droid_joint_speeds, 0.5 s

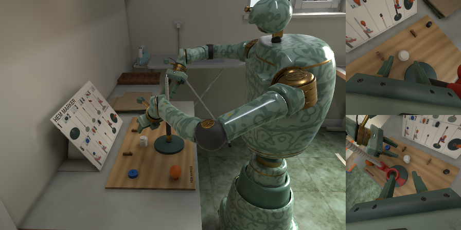R joints 80 51 -72 120 90 -68 -138, 504 -111 238, 42 53 -74, 73 -68 -7, 45. L joints 79 29 -83 88 83 -60 -152, 598 40 136, 40 -46 -80, -76 -65 0, 52. Torso joints 328. Base. Camera 411 940 713, 6 -87 -49, -100 -5 -3

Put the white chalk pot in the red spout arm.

[-0.09, -0.32, -0.24, -0.62, -0.65, -0.36, 1.22, 0.56, -0.05, -0.07, -0.01, -0.08, -0.06, 0.05, -0.03, 0.52, 0.000, 0.000, 0.000, 0.000]
